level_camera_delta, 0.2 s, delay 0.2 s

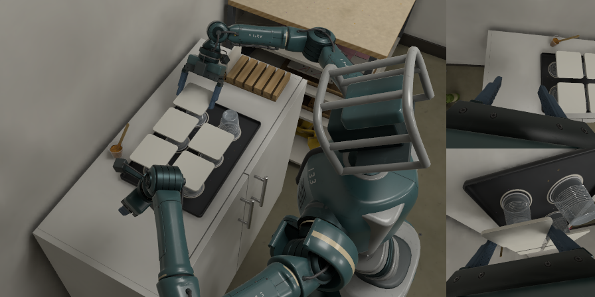R -51 1110 1018, -30 77 -57, 88 0 -47, 101. L -174 1011 604, -39 86 31, 62 0 78, 76. Base. Camera 2002, 2 80 60, 100 -3 0

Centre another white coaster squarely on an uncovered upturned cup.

R500503500500500500509 L500500500 B500500500
